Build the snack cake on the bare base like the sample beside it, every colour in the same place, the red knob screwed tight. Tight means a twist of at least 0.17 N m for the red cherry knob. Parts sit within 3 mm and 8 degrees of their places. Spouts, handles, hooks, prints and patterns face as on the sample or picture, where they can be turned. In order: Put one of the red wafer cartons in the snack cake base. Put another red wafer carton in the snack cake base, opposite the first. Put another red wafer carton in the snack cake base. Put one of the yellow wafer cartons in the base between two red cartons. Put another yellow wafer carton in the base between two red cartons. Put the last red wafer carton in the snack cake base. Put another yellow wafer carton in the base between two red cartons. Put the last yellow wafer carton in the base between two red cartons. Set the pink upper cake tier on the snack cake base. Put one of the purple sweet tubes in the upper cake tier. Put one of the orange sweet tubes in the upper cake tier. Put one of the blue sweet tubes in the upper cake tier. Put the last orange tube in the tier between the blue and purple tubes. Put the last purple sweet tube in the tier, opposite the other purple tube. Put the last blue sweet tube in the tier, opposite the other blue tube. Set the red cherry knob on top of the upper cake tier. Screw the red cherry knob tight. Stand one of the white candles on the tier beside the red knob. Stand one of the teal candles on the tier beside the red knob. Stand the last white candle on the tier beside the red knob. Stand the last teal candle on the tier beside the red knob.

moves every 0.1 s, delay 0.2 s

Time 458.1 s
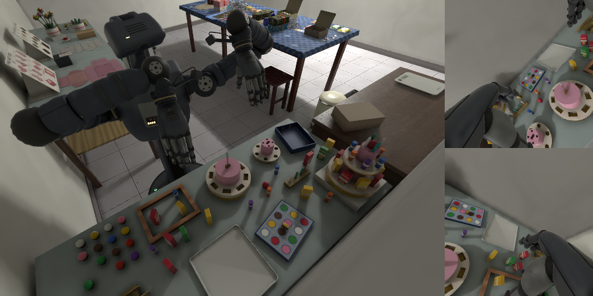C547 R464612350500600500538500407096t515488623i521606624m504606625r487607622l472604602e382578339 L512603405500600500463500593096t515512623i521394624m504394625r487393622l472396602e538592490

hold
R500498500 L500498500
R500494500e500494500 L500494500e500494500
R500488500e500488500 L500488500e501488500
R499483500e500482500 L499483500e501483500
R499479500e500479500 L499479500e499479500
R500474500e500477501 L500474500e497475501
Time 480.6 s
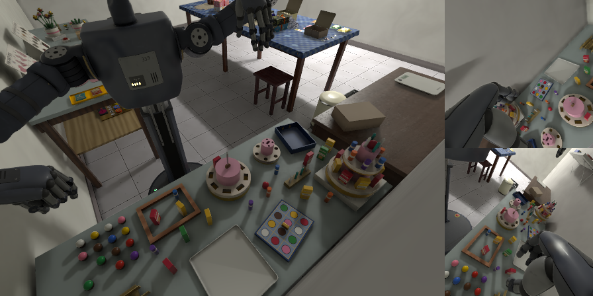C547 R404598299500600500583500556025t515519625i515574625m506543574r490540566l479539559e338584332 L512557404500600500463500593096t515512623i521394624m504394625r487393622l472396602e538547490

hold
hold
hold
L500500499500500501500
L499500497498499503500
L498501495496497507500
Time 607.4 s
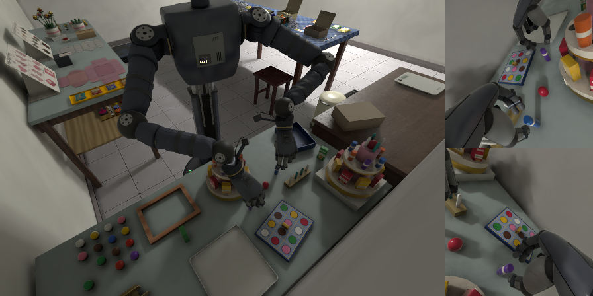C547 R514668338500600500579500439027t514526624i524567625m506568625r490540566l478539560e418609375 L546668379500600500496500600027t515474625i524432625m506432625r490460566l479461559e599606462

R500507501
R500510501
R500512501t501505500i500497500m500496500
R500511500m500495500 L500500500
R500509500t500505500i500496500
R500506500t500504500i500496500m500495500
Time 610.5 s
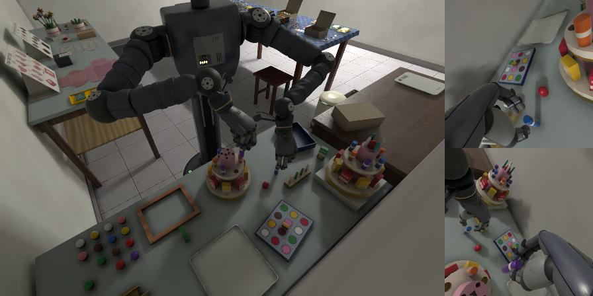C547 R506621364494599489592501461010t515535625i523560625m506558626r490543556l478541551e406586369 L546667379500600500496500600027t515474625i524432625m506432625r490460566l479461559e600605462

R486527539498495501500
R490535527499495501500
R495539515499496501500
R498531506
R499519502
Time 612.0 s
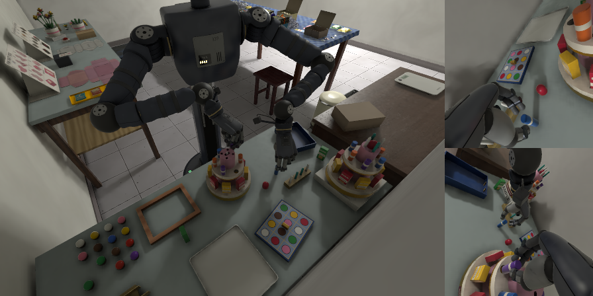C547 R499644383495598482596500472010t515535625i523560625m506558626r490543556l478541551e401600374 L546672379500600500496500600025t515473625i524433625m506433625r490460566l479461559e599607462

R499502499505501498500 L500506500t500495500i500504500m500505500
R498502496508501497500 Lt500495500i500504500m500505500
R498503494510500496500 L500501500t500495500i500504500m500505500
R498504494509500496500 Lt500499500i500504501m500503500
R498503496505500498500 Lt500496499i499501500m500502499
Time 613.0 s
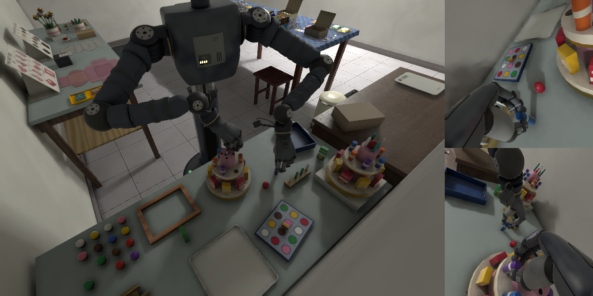C547 R498646382501600498596498471010t515535625i523560625m506558626r490543556l478541551e395600376 L546675379500600500496500600009t515464624i524439625m506441625r490460563l479461557e598609462

R500503499 Lm499506498l501499498
R500504499 Lr500500497l501499498
R500503500t500509498i500496499m500495498 Ll500500498
R500502500t500503499i500499499m500498499 Lr500499497l500500498
R500502500t500499500i500501500m500501500 L499498500
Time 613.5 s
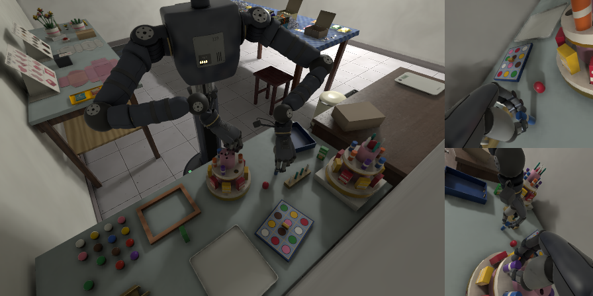C547 R498648381501600498596498471010t515534625i524560625m506558626r490543556l478541551e395601377 L546675379500600500496500600009t515464624i524439625m506442625r490460559l479460554e598608462

Rt500498500i499502500m500502500 L499493500l500499498
Rt500497500i500504500m500503500 L500487500
R500499500t500496500i500504500m500505500 L500475500500503501500r499499499
R501497500t500495499i500505500m500507499r500499502l500499501e501495498 L499463499501507502500
R501492500i500503500r500498506l501498505 L496455498501510502500
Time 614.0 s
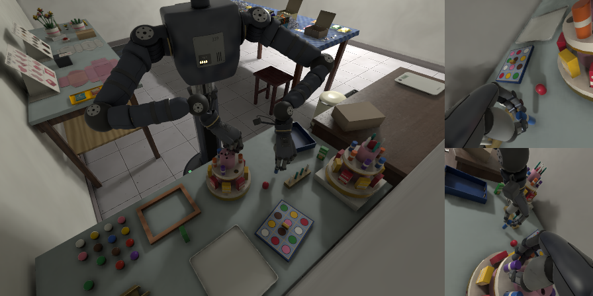C547 R498648381501600498596498471017t515531625i524564625m506562626r490543556l478541551e395601377 L546668379499600500497500600009t515464624i524439625m506442625r490459557l478459551e600606462

R500486500t500498500m500503500r500499504l500499504 L493451496501513503500t500489497r500499499
R497476499r500499503l500499503 L487451493501515504500
R494466494r500500502l500500502 L481454490501516504500
R486466483501500500500m500499500 L473462486502517504500e495483475
R478470473r500500502l501500502 L467471483502517504500e490485468
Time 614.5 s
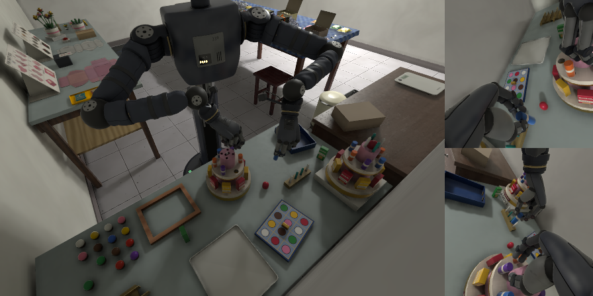C547 R497637380501600497596498471025t514527625i524566625m506567625r490541561l478539556e394594375 L540643376494600502523499597009t515464625i524439625m506442625r490458556l478459551e603593458

R471479465r500500502 L467483483502514503500e487492469
R468487463r500500502l500500502 L470492485502511503500
R470493464501500501500r500500502l500500502 L472498486501510503500
R472497466 L472500486501509502500
R472500465r500499501 L467503483502510502500
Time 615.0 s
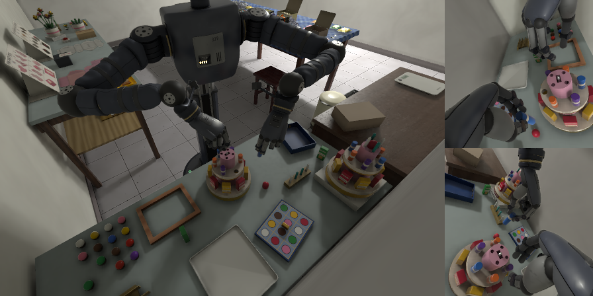C547 R483627365501600499596499471024t514527625i524567625m506566625r490541564l478539558e381587379 L524634369490599508546497589009t515464625i524439625m506442625r490458556l478459551e597589445

R470504464r500499501 L461506480502512502500
R468508463 L465511483501510502500
R469512463 L475516488501507501500
R475519470e494501505 L488516494500504501500
R482523478500500501500 L498513499
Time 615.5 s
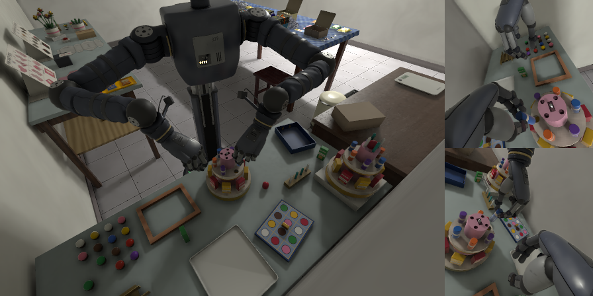C547 R464630343501600500596499471024t514527625i524567625m506566625r490540566l478539559e371585386 L504639360489598514563496578009t515464625i524439625m506442625r490458556l478459551e581594429

R490520488 L502508501
R496515496 L501503501
R499508499500500500500
hold
hold
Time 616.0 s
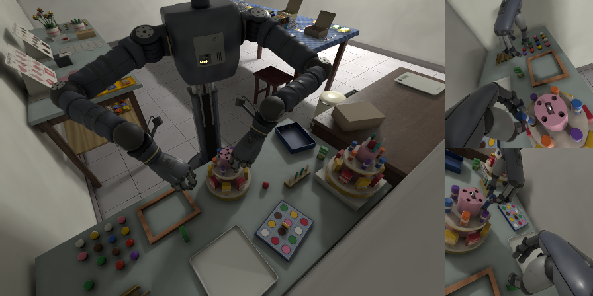C547 R458639337500600500596500471024t514527625i524567625m506566625r490540566l478539559e370587387 L503642359488598513564497577009t515464625i524439625m506442625r490458556l478459551e580596429

hold
hold
L501503501
L501505501500500501500
L500505501
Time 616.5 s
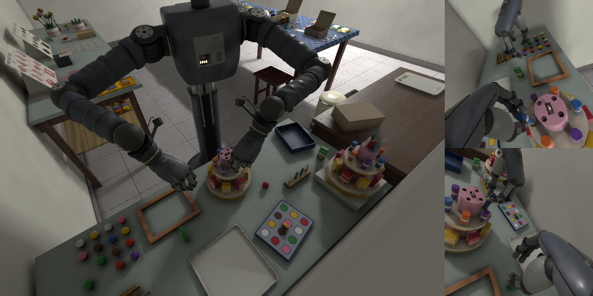C547 R459639337500600500596500471024t515527625i524567625m506566625r490540566l478539559e370587387 L504643359488598513564497577009t515464625i524439625m506442625r490458556l478459551e580596429

L500503500
L501502500499500500500
L501501500498500499500
L499502501496500496500
L497502503494500494500
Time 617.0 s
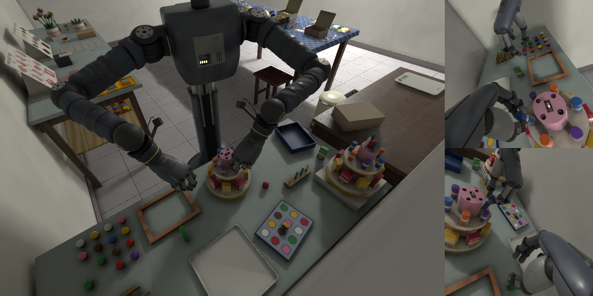C547 R459639337500600500596500471024t515527625i524567625m506566625r490540566l478539559e370587387 L504645359488599512564498577009t515464625i524439625m506442625r490458556l478459551e581598430

L495503505492500494500e503496501
L495503505492500494500
L498502503
L500501501499500499500
hold
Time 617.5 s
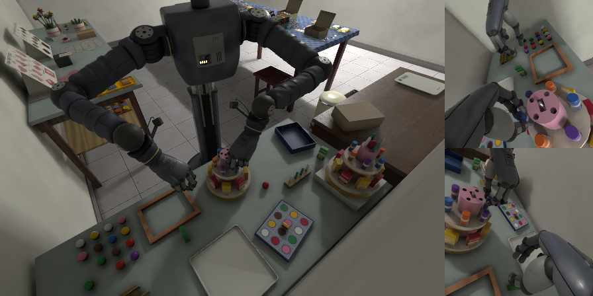C547 R459639337500600500596500471024t515527625i524567625m506566625r490540566l478539559e370587387 L503646361498600500564502577009t515464625i524439625m506442625r490458556l478459551e582596430

hold
R498496500 L500502501
R495492498 L500503501
R486490494 L500503500
R476491490 L500503500t500492497m500504498
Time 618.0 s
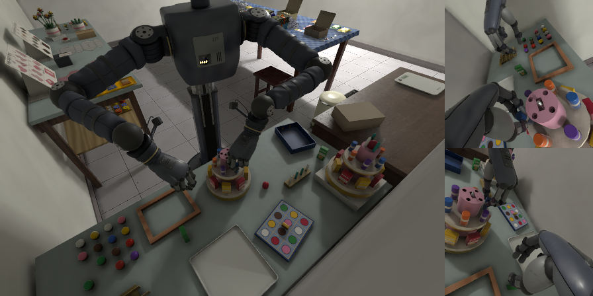C547 R458638336500600500596500471024t515527625i524567625m506566625r490540566l478539559e370587387 L503647361498600500564501577009t515464625i524439625m506442625r490458556l478459551e582597430

R467494487 L499503500t500497499i500502499m500501499
R462499486 Lt500501500i500499500m500499500
R464504486 Lt500502500i500497500m500498500
R471508488 Lt500503500i500496500m500497500
R483509493 L500499500t500504500i500496500m500496500
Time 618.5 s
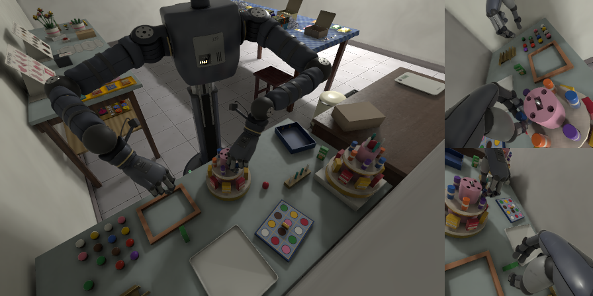C547 R440636330500600500596500471024t515527625i524567625m506566625r490540566l478539559e364585393 L502648361498600500564501577012t515466625i524437625m506440625r490458556l478459551e581598430

R493508497 L500497500t500506500i500496500m500494500r500500503l500500503
R499505499 L500492500i500499500r500501504l500501503
R500502500 L501488500r500500505l500501504
L504482500r500500504l501502505
L509479501500501500500t501504500i500497500m501496500r500500504l500500503
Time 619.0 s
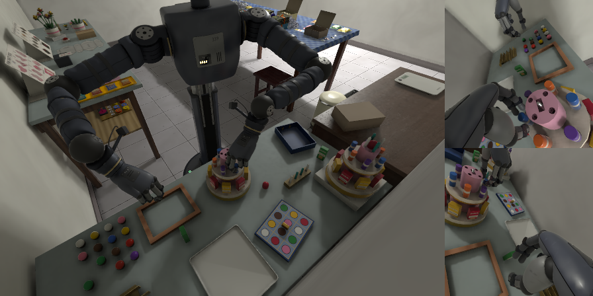C547 R435639328500600500596500471024t515527625i524567625m506566625r490540566l478539559e363585394 L502645361498600500564502577024t514472625i524433625m506434625r490458560l478460554e582596430

L522483502500503500500t501507500i500494500m501494500r500500502l500500502
L534490504500505499500r500500502l500500502
L534496504500505499500m500497500
L529500503500504500500
L529510503501505500500r500501501
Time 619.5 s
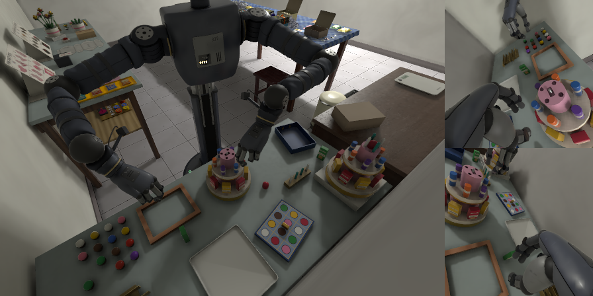C547 R435639328500600500596500471024t515527625i524567625m506566625r490540566l478539559e363585394 L515638362499600500568501573036t515479625i524428625m507428625r490458564l478461559e589592436

L530520503501507499500e510504515
L526532502500508499500r500501501e505510512
L521542502500508500500e500518509
L514549502500508500500e496521505
Re500496499 L508549501499508499500
